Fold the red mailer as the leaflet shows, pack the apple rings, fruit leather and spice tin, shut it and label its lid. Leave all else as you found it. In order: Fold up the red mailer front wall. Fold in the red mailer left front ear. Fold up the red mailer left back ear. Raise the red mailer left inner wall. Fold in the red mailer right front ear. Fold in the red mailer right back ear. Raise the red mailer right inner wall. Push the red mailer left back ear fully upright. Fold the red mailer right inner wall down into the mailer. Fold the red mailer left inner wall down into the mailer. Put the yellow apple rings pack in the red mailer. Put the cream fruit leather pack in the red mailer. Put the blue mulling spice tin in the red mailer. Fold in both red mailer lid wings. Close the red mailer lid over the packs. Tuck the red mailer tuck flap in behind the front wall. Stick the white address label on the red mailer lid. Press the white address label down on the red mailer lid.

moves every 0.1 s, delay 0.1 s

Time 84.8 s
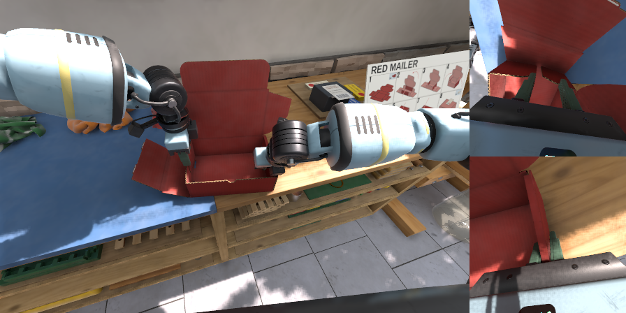C549 R524612336496591542600501509010e599543296 L464596335498599512483487598047e411513283 E495549

hold
hold
hold
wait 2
L499496500498501500511
L497484499498504500500
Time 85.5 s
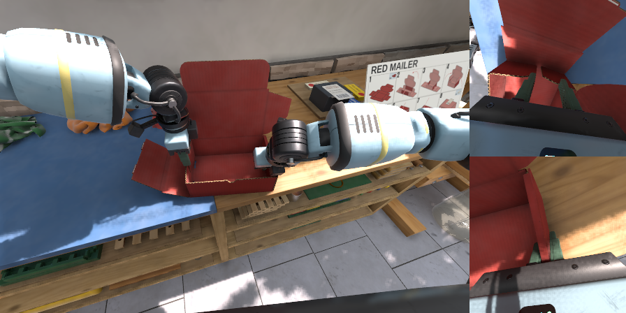C549 R524612336496591541600501509009e599543296 L464596335498599512483488598047e411512283 E495549

R502521501 L492474495496514500500
L485473489494525501500
L480476487494532501500
L478480488494534501500
L477485491495534501500e480499488
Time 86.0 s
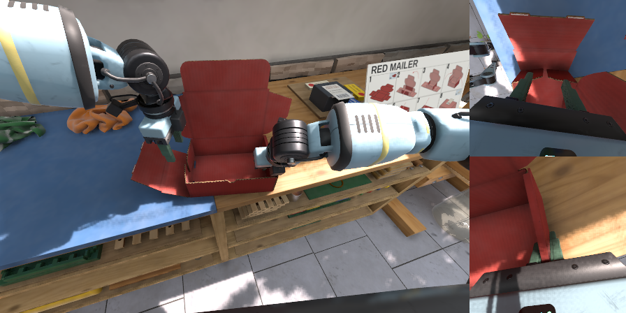C549 R524613336495591541600501509009e600543296 L457583329500600505522495597058e400510277 E495549

L476489494496534501500e481500488
L474493497497534501500e481503489
L471496499498534500500
L469500501499534499500
L467504502501534496500
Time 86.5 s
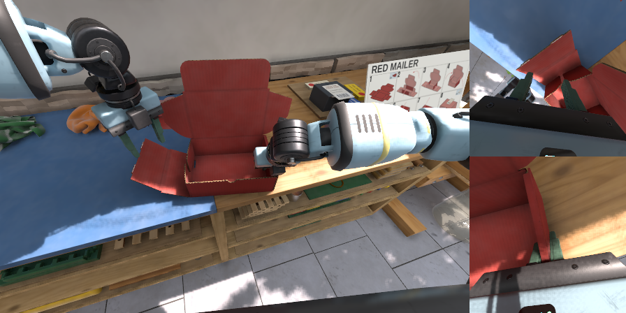C549 R524612336495591541600501509009e600543296 L442577325501600501575499566058e389512270 E495549

L464506503503532492500
L461509503504530487500
L460512504505527481500e463529469
L462513504505522478500e469527470
L475509503503513485500e482517481
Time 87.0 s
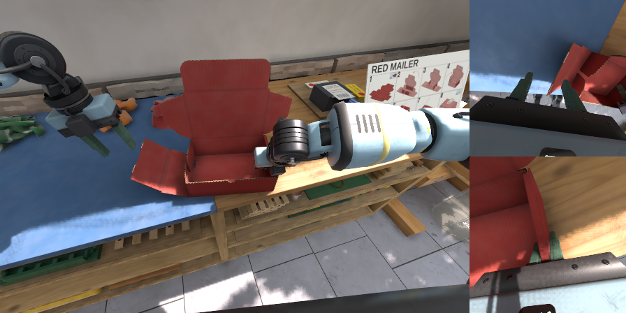C549 R524612336495591541600501509009e600543296 L420582326529596503595471512058e371525256 E495549

L491504502e494508494
L501501502e499502499
L501502502500500500500
hold
hold
